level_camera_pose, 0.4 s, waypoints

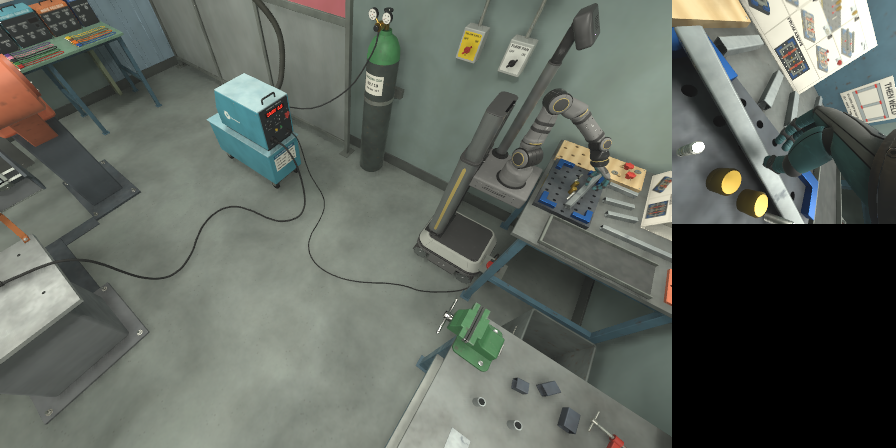R 1247 1063 936, -17 98 -14, 75 3 -66, 21, tips 16 20 105, 17 54 105, 3 53 104. Base. Camera 1325, -1 83 56, 100 2 0
R812766484483598486575503434021t500500500i500500500m500500500 B500500500

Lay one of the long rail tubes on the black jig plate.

R812767484481597488579508439019t498503500i501501500m501502501
